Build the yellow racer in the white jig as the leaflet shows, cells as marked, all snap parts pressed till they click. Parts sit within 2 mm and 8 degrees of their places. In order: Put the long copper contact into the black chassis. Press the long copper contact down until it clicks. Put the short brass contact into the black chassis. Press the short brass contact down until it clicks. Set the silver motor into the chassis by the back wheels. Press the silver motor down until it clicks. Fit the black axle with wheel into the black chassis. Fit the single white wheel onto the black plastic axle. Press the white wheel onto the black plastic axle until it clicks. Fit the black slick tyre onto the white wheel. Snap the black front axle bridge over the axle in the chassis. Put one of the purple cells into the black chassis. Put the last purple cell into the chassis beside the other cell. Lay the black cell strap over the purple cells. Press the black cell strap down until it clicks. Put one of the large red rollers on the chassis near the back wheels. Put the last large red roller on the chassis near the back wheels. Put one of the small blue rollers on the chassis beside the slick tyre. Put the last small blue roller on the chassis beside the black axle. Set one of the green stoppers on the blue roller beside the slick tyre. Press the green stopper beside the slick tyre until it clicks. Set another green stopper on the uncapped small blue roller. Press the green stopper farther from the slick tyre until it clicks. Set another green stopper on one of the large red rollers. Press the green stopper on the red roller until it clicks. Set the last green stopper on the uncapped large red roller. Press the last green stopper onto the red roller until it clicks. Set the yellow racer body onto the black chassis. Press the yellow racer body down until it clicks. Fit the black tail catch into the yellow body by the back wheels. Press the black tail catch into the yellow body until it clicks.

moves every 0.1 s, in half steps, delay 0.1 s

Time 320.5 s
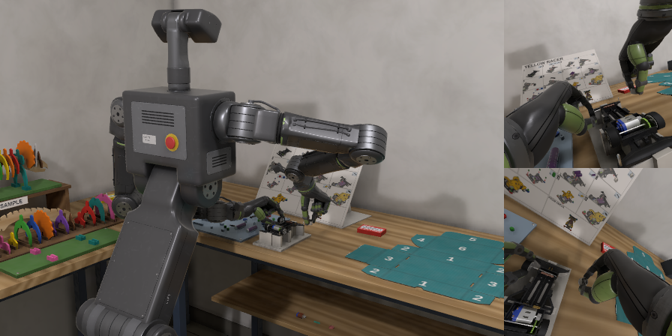C513 R544647698494600507573499569006t516531624i516558625m507545564r490543557l478541551e572570620 L519651714577563509453566441008t516469624i516438625m507455562r490457556l478459551e394634705

hold
L497498499
L496498500
hold
L496498500500502500500
hold
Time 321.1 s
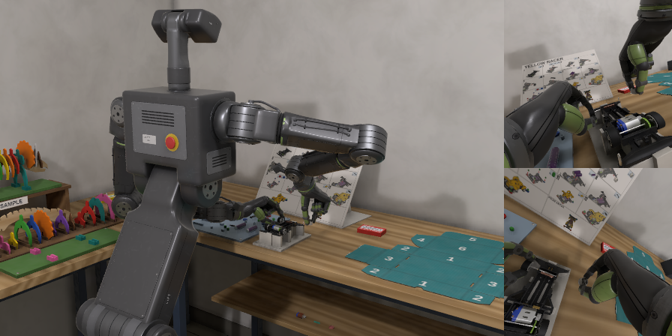C513 R544647698494600507573499569006t516531624i516558625m507545564r490543557l478541551e572570620 L519651714577563509453566441008t516469624i516438625m507455562r490457556l478459551e394634705

L500498500
L501498497
hold
L500498496
L497498499
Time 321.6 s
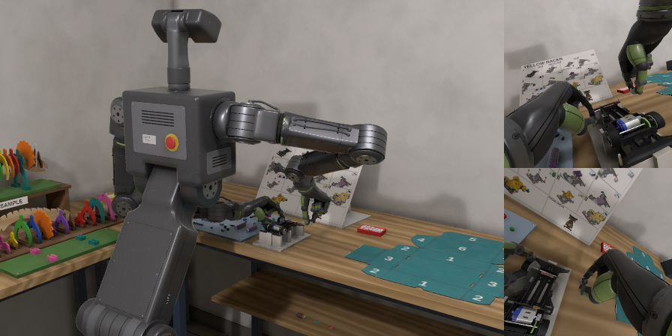C513 R544647698494600507573499569006t516531624i516558625m507545564r490543557l478541551e572570620 L519650714577563508453566441008t516469624i516438625m507455562r490457556l478459551e394634705

hold
hold
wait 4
L496498502
L496498502500502500500
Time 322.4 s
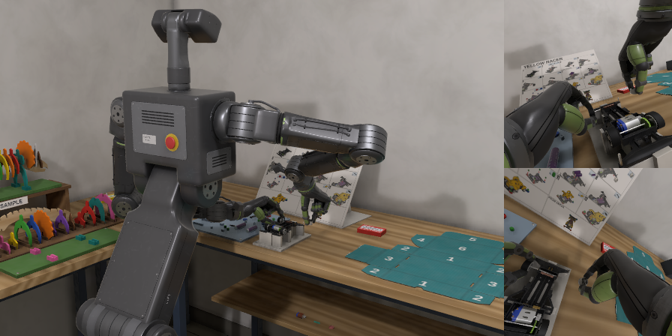C513 R544647698494600507573499569006t516531624i516558625m507545564r490543557l478541551e572570620 L519650714577563508453566441008t516469624i516437625m507455562r490457556l478459551e394634705

L496498502499504498500
hold
L497500499499502498500
L501498497
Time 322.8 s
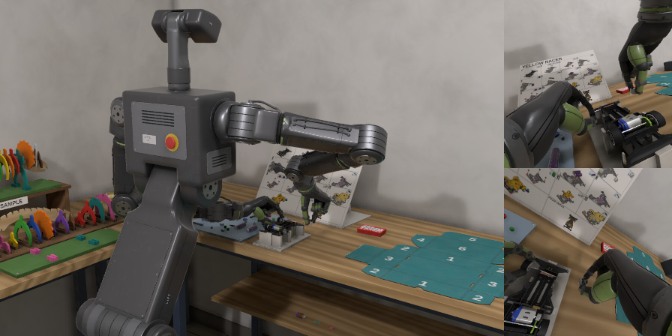C513 R544647698494600507573499569006t516531624i516558625m507545564r490543557l478541551e572570620 L519651714578563506452566442008t516469624i516438625m507455562r490457556l478459551e393634706

L501498497
hold
L497498499
hold
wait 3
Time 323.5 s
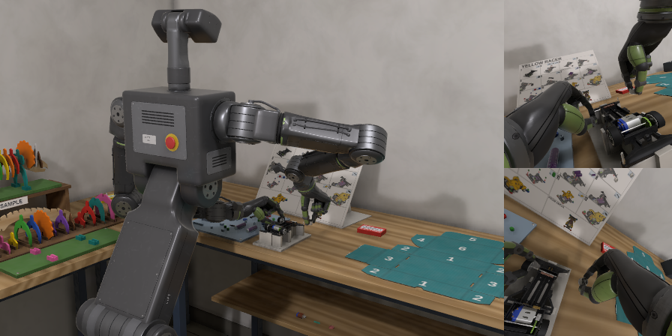C513 R544647698494600507573499569006t516531624i516558625m507545564r490543557l478541551e572570620 L519651714578562506452566442008t516469624i516437625m507455562r490457556l478459551e393634706

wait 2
L496498500
L496498500501498502500
Rt500509498i501493498 L495496498504496503500
L496496497504498503500
L499498498
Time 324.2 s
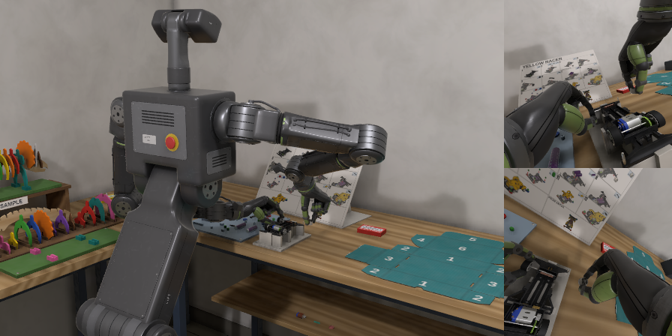C513 R544647698494600507573499569006t516531624i516558625m507545564r490543557l478541551e572570620 L519650714577563508452566442008t517469624i516437625m507455562r490457556l478459551e393634706

L501498497
hold
L499500498
L499500498
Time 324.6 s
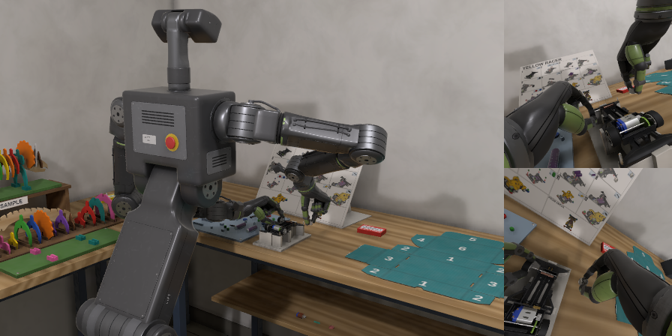C513 R544647698494600507573499569006t515531624i516559626m507545564r490543557l478541551e572570620 L519650714577564508451566443008t517469624i516437625m507455562r490457556l478459551e394634705

L501498497
L501498497
hold
L499498498
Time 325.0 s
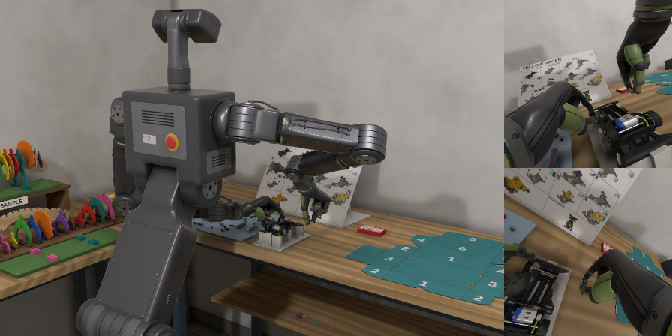C513 R544647698494600507573499569006t515531624i516559626m507545564r490543557l478541551e572570620 L519651713577564508452566443008t517469624i516437625m507455562r490457556l478459551e394634705

hold
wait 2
R498500501494510510500 L499498498
R499502503487520523500 L501498497
R499504503482528534500 L503498496
